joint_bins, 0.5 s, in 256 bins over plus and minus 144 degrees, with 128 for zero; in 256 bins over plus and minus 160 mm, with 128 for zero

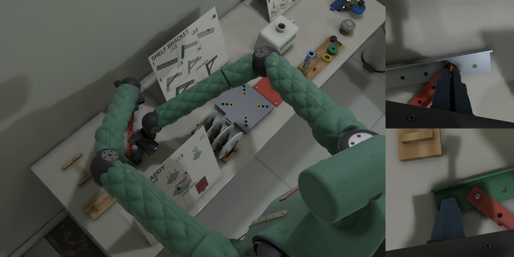R joints 67 27 -106 88 87 -40 141, 717 41 21, -5 47 -88, 99 11 0, 0. L joints 75 4 -113 55 88 -61 -141, 896 -87 35, 3 0 -100, -28 -96 -1, 3. Torso joints 895. Base. Camera 202 462 1649, 24 -38 -89, -72 -69 10

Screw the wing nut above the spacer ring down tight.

128 128 128 128 128 128 128 0 128 128 128 128 128 128 128 33 128 128 128 128
